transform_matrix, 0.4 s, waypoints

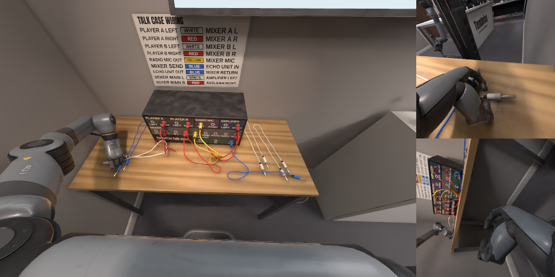R 87 -146 736, 21 96 20, 87 -9 -49, 13, tips 17 26 108, 26 67 109, 6 44 75, -13 41 67. L 447 505 798, -17 33 -93, 76 64 9, 11, tips 18 -27 107, 26 -65 108, 6 -44 75, -13 -40 67. Base. Head 2 52. Camera 124 2 1441, 61 2 -79, 3 -100 0
right matrix: 0.447 0.869 0.211 0.087 -0.273 -0.092 0.958 -0.146 0.852 -0.486 0.196 0.736; gripper: 0.013; thumb: 0.017 0.026 0.108; index: 0.026 0.067 0.109; middle: 0.006 0.044 0.075; ring: -0.013 0.041 0.067
left matrix: -0.623 0.763 -0.173 0.447 0.692 0.641 0.332 0.505 0.364 0.088 -0.927 0.798; gripper: 0.011; thumb: 0.018 -0.027 0.107; index: 0.026 -0.065 0.108; middle: 0.006 -0.044 0.075; ring: -0.013 -0.040 0.067
base: 0.000 0.000 0.000
head: 0.034 0.909

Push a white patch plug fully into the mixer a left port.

right matrix: 0.448 0.869 0.211 0.087 -0.272 -0.093 0.958 -0.146 0.852 -0.486 0.195 0.736; thumb: 0.018 0.025 0.108; index: 0.025 0.066 0.109; ring: -0.013 0.041 0.066
left matrix: -0.623 0.764 -0.171 0.447 0.693 0.639 0.334 0.505 0.364 0.090 -0.927 0.798; gripper: 0.012; thumb: 0.018 -0.026 0.108; index: 0.025 -0.066 0.108; middle: 0.006 -0.043 0.075
base: 0.000 0.000 -0.001
head: 0.032 0.909
